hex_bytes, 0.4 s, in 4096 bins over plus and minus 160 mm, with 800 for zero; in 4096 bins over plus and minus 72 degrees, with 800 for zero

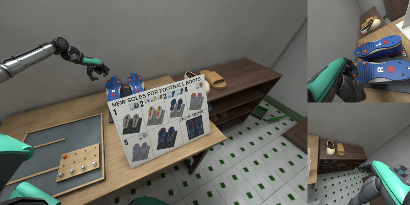R 463 3 208, 0 100 0, 34 0 94, 96, tips 15 -12 123, 21 106 124, 4 106 125, -13 107 122, -28 104 102. L -301 357 556, 0 100 0, -72 0 -69, 15, tips 17 -26 107, 17 -68 108, 6 -43 74, -10 -40 66, -22 -39 59. Base. Head 20 39. Camera 555, -3 70 71, 100 4 0

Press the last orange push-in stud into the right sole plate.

800800800800800800000800800800800800800800800800800800800800800800800800800800800800D848008008008008008008008008008008008008008008009666D5912800800
